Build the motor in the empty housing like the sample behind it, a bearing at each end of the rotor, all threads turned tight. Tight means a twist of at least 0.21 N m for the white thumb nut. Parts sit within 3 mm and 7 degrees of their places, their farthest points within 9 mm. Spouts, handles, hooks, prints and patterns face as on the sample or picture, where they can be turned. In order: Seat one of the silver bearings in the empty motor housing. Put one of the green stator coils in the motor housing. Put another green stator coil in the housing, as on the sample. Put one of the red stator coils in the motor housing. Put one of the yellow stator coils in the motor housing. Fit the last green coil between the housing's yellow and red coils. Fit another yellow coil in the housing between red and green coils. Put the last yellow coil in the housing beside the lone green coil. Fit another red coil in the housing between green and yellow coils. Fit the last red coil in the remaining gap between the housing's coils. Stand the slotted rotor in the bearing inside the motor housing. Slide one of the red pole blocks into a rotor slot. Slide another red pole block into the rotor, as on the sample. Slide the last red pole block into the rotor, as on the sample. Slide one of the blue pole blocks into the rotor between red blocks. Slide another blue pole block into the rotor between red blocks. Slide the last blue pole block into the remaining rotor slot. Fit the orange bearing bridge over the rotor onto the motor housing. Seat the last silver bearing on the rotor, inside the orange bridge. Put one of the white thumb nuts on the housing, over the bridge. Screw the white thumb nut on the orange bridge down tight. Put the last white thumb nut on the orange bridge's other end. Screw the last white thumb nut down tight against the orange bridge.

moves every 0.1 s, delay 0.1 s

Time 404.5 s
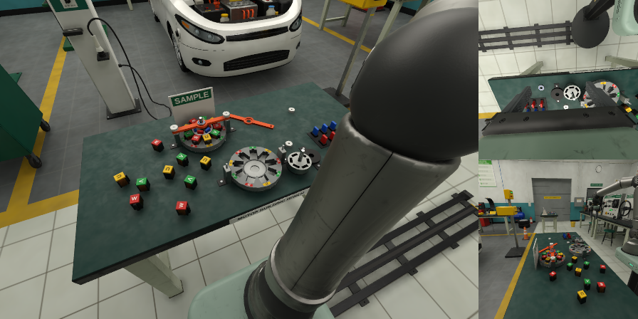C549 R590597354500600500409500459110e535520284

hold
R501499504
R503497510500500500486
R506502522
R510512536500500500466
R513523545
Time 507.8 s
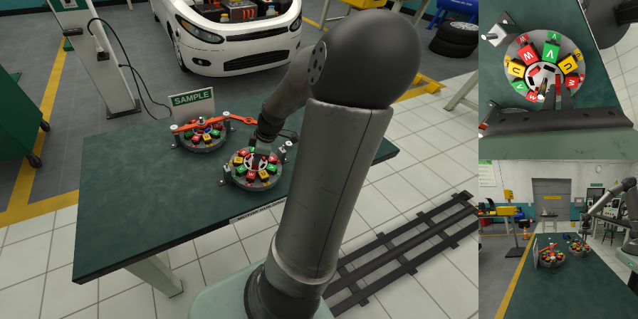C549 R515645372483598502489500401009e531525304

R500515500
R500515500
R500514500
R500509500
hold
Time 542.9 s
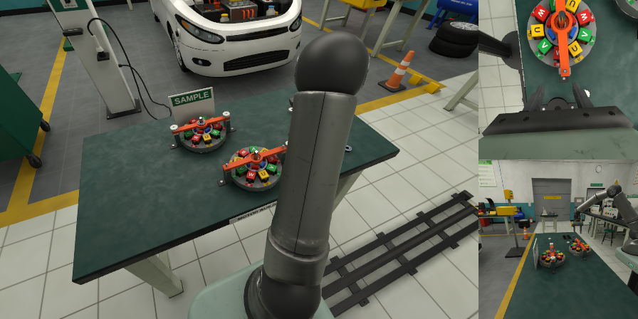C549 R555635392476596489459500591056e533536324

R564507519504500493500
R564510519504500492497
R564513519503500492500
R563517519503500493500
R561522518504500493500
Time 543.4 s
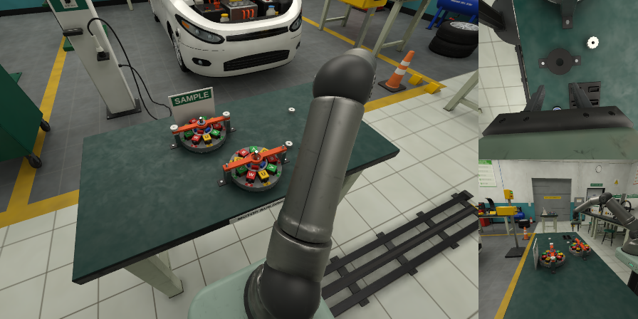C549 R591640402489599495459501591053e546548336

R558527517504500493500
R549534515503500494500
R538538512502500495500
R522533508
R508523504
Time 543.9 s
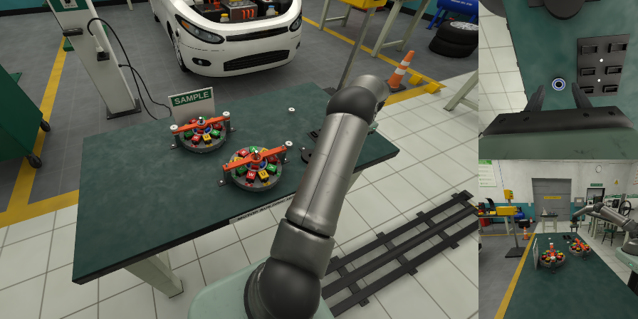C549 R617657410499600499459501591053e561568345

R501511501
hold
R499501501
hold
hold
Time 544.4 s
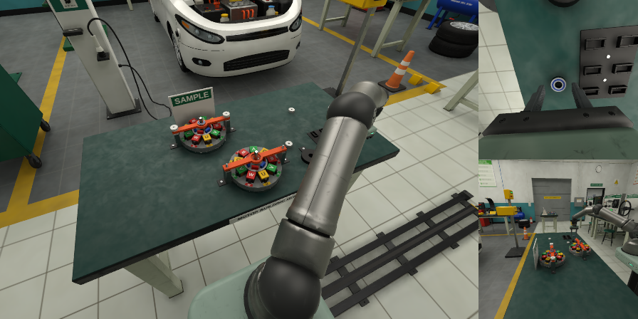C549 R618661410500600499459500591053e563572346

hold
R500504500
R500507500
R500509499
R500508500
R500506500
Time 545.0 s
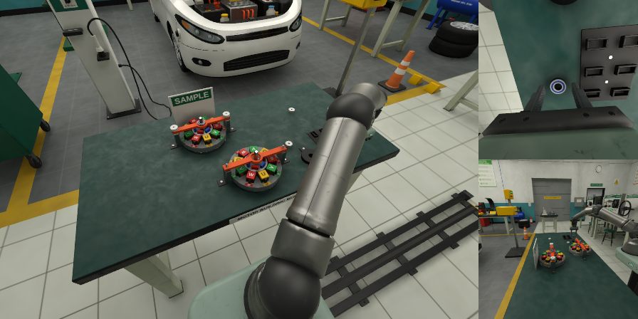C549 R618664410500600499459500591053e563573347

R500503500501500500460
R500501500501500500460
R500499500500500500461
hold
R500498500
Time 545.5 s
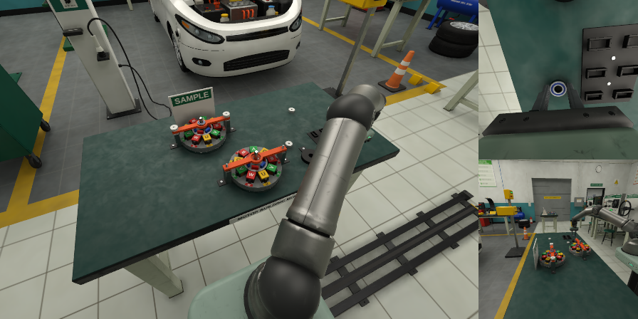C549 R618666410499600500459500591033e563573347

R499492500
R496482499
R486469496
R473460492
R459458488
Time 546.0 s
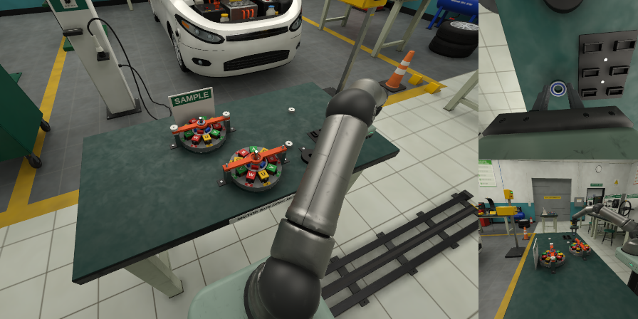C549 R615658410500600500459500591033e560568345

R450463485
R444470483
R441475482
R439480482
R438484482
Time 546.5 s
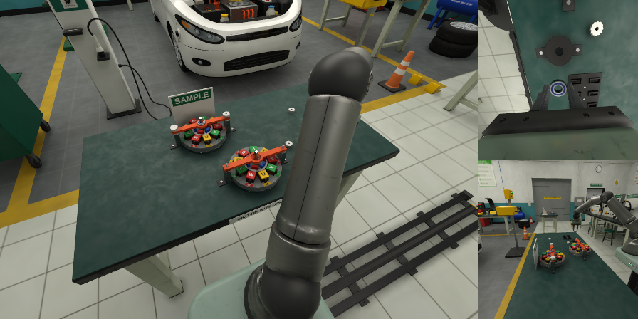C549 R588639401500600501459499591033e541544333

R438487482
R438488482
R437491482
R437493481
R437496481
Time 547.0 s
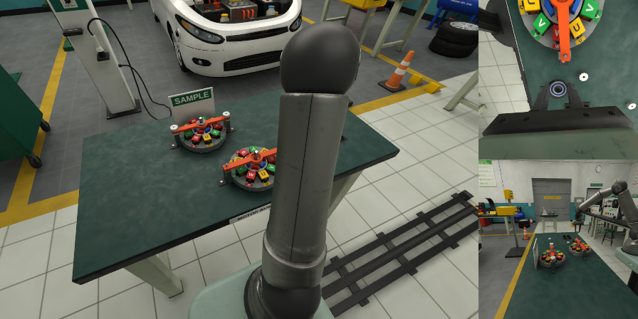C549 R554632391500600500459500591033e525531317

R438499482
R440503483
R447506484
R464509489
R480510495
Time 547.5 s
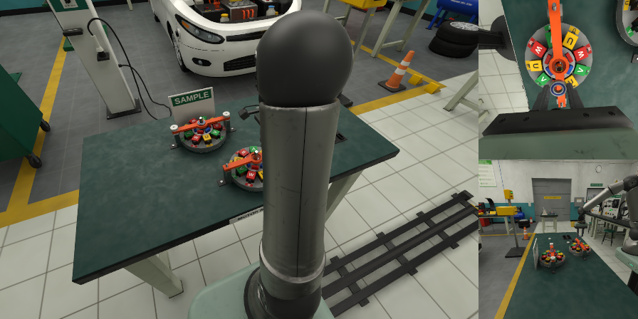C549 R521632381500600500459500591033e516525305

R492506498
R498502499500500500500
hold
hold
R500504501
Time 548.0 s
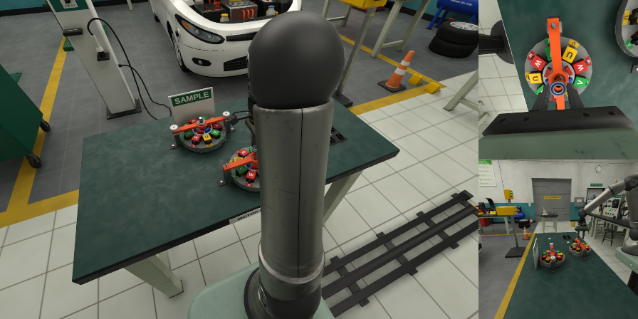C549 R515635379500600500459500591033e514525305

R500509501
R500512500
R500513500
R500513500
R500513500
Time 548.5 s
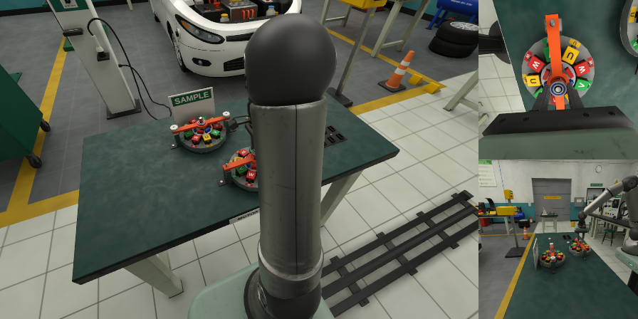C549 R515640380500600500459500591033e513527307

R500512499
R500513500
R500513500
hold
hold
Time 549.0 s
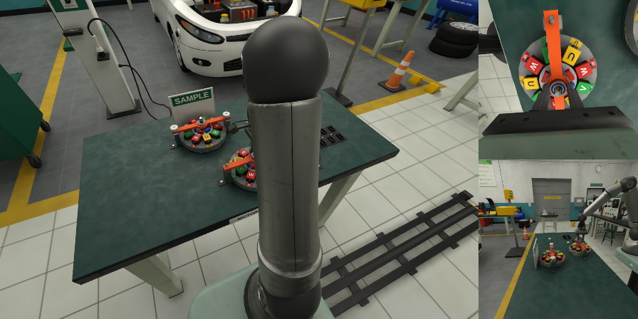C549 R515644380500600500459500591034e513528310

hold
R500503500
R500501500499500500510
R500500500499500500508
R500500500500500500500
hold
R500499500
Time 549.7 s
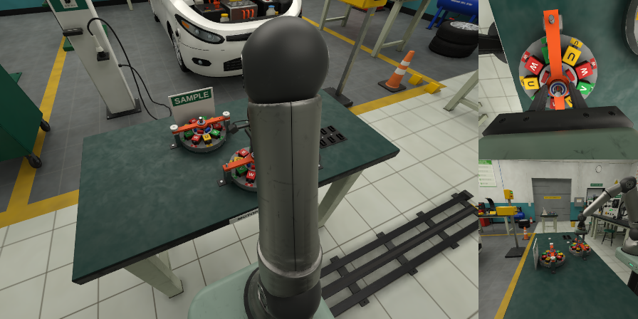C549 R515644380500600500459500591041e513528310

R500495500
R500492500
R500493500
R500496500500500500480
R500500500
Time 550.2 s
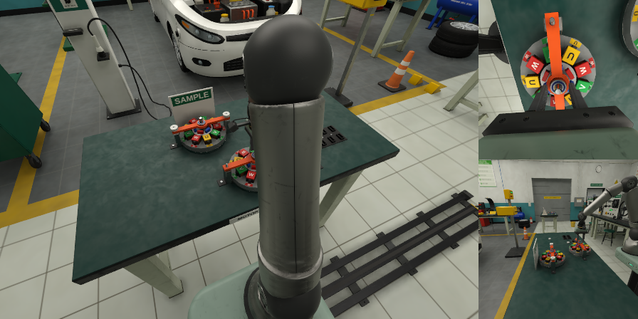C549 R515641380500600500459500591041e513527308

R501504500
R500508500
R500511499
R500513500
R500515499
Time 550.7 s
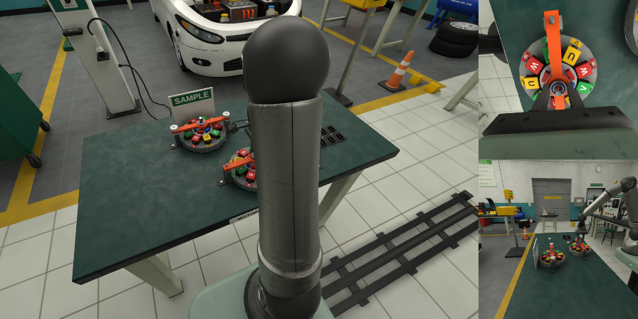C549 R515644380500600500459500591034e513528310

R500514499
hold
hold
R500505499
R500501499500500500510
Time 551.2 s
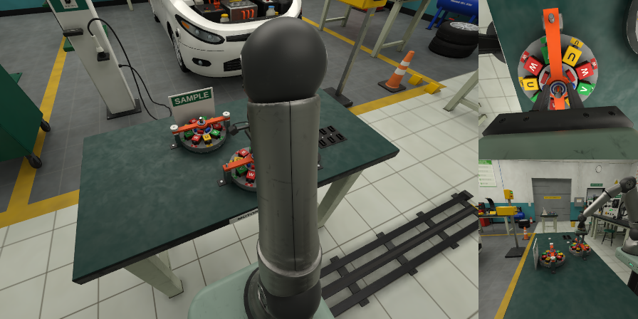C549 R515645380500600500459500591033e513528311

R500501499500500500508
R500500500
hold
hold
hold
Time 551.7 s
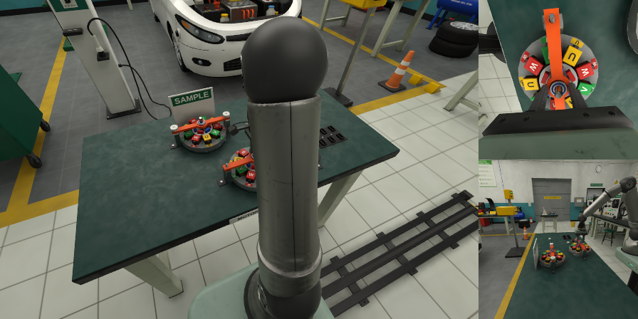C549 R515645380500600500459500591041e513528310

R500496500
R500492500
R500492500
R500496500500500500480
R500500500
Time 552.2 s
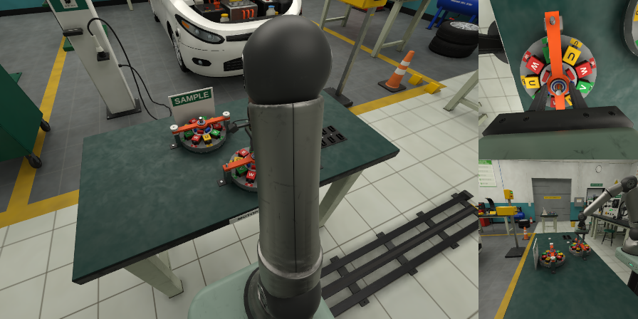C549 R515642380500600500459500591041e513527309

R500503500
R500507500
R500509500
R500510500
R500514500
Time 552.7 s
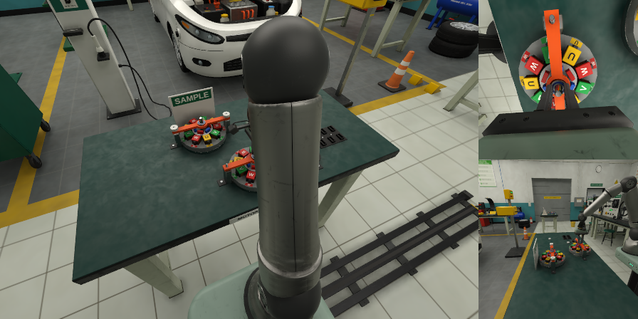C549 R515644380500600501459499591022e513528310

R500515500
hold
hold
R500508500
R500500500
R500492500
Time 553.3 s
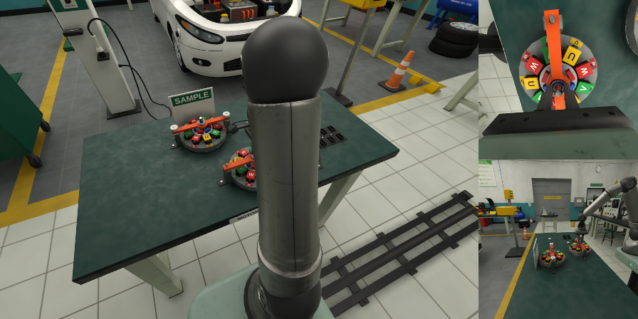C549 R515644380500600500459500591022e513528310

R502482501500499500500
R507468507500494500500
R515460514500487500508
R527464524500477500500
R537475533500468500509
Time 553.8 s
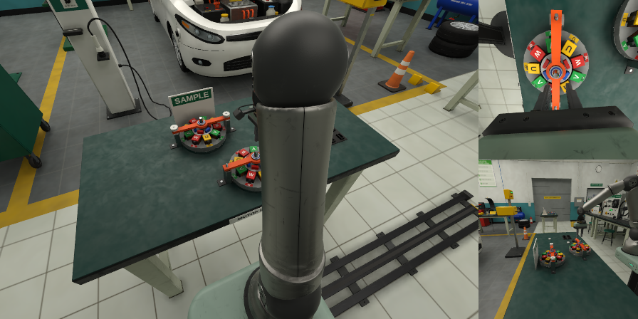C549 R520629384500600500446500584029e515526306

R542491539500464500500
R543503539500463500509
R542517538500463500500
R540529536500465500500
R534541532501469500500
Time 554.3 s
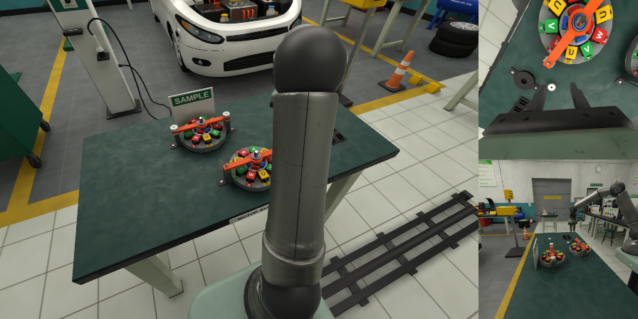C549 R543629405500600499405500531047e524534322

R528550527501474500500
R520553518501482499500
R512551511501490499503
R504538505501495500500
R501524502
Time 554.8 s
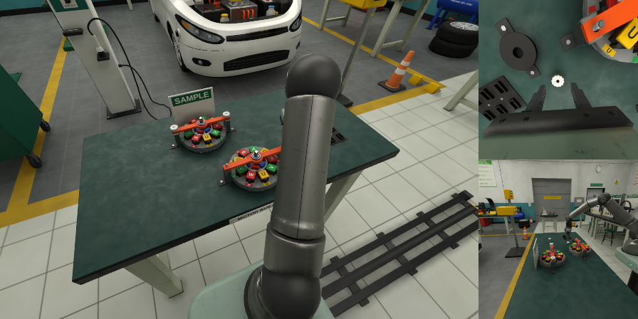C549 R555656416500600500400500496050e534550340

R500511500
hold
hold
hold
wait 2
R500506500
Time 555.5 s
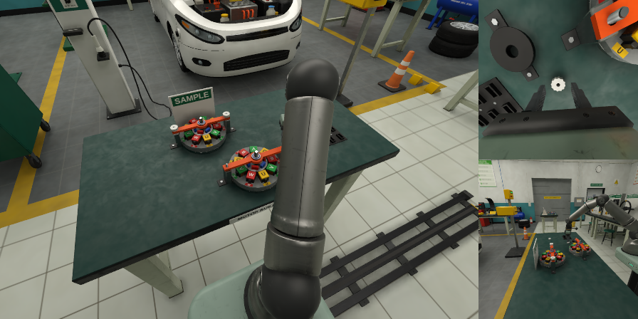C549 R555660416500600500400500495050e535552342

R500511500
R500513500
R500512500
R500508500
R500504500500500500460
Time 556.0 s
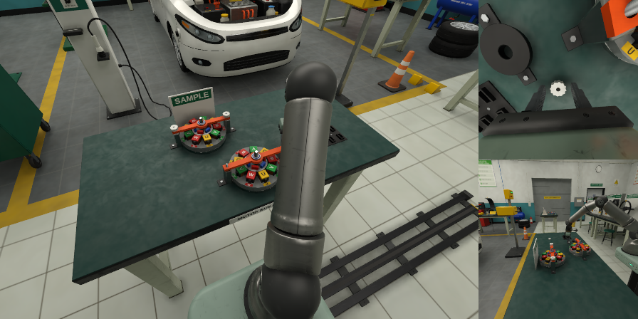C549 R555665416500600500400500495050e535555344

R500501500500500500460
R500501500500500500460
R500500500500500500490
R500499500500500500490
R500492500500499500490
R499482499500497500500
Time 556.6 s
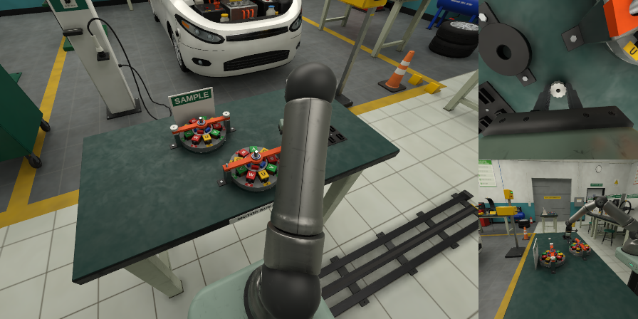C549 R555665416500600500400500495030e535555344

R497467495500489500500
R495456490500479500500
R494457487500471500500
R492465485499465500500
R492474484499463500500
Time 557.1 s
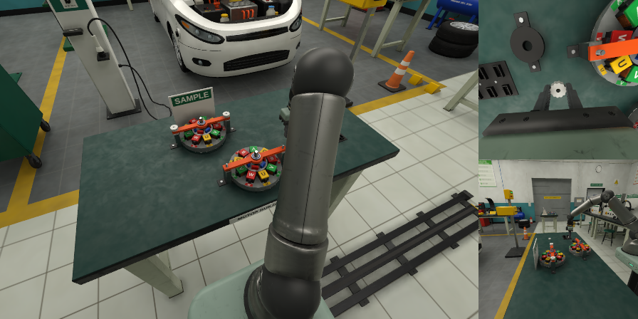C549 R552646411500600500409500459030e535545335

R491479484500462500500
R491484484500462500500
R491488484500463500500
R492491484500463500500
R492493484500462500500
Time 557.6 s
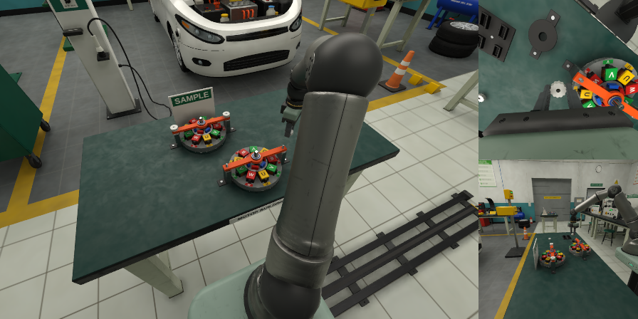C549 R548636402500600500458500409030e537536324

R491496484500462500500
R491498484499463500500
R492502485499464500500
R493506486500467500500
R495510490500477500500
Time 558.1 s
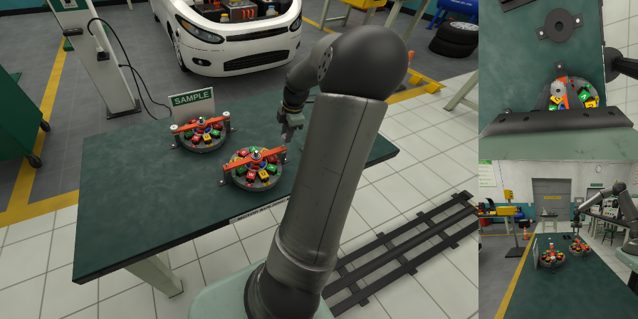C549 R543636394500600500528500404030e539532316

R497511494500487500500
R499508498500494501500
hold
R500500500500500500500
hold
hold
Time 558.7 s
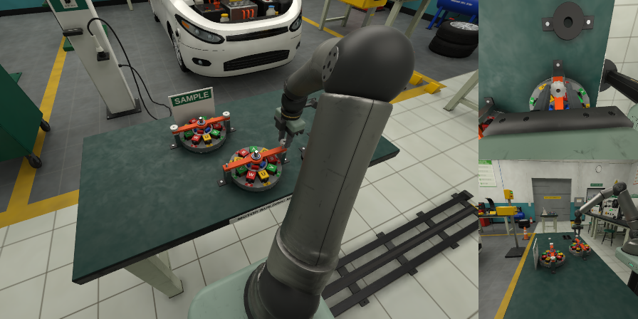C549 R542639391500600500545500411030e540532315

R499503500
R499507500
R500509500
R500508500
R500505500
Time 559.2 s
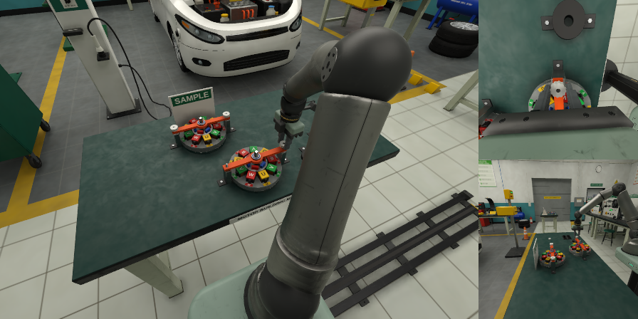C549 R542642391500600500545500410030e540532317

R500502500
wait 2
R500502500500515500500
R500502500500531500500
R500502500500542500500
R500502500500549500500
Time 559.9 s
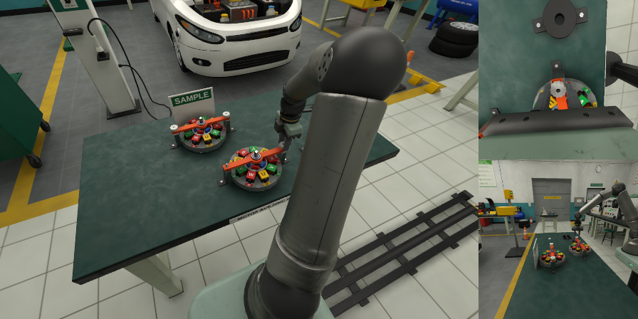C549 R542643391500600500523500403030e539532317

R500502500500552500500
R500501500500553500500
R500501500500553500500
R500501500500553500500
R500501500500553500500
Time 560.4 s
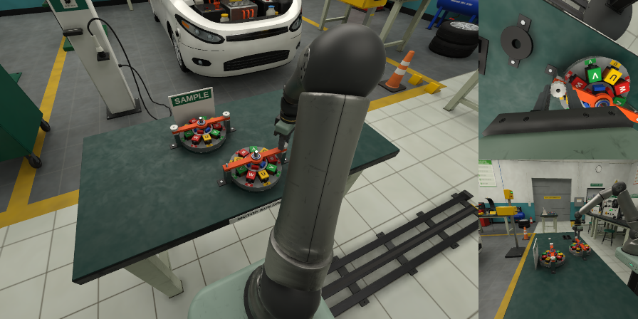C549 R542643391500600500434500425030e533532318

R500501500500553500500
R500501500500553500500
R500501500500553500500
R500501500500552500500
R500501500500552500500
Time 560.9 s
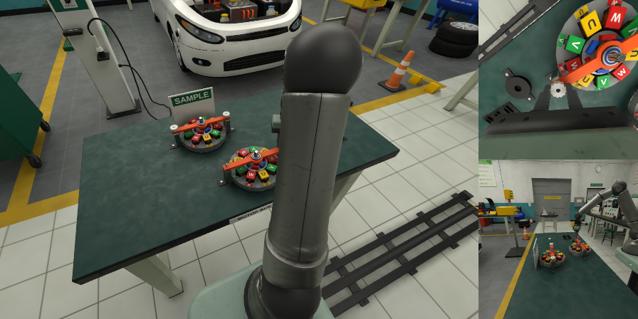C549 R542643391500600500401500516030e526532319

R500501500500552500500
R500501500500552500500
R499501500500552500500
R499501500500553500500
R499501500500553500500
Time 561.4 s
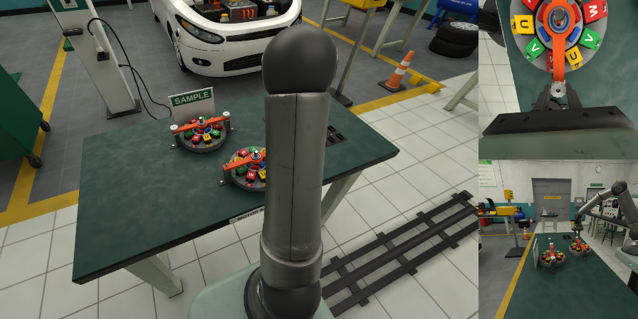C549 R542643391500600500460500592030e519533320

R500501500500552500500
R499501500500552501500
R499501500500551500500
R499501500500547500500
R499501500500541500500
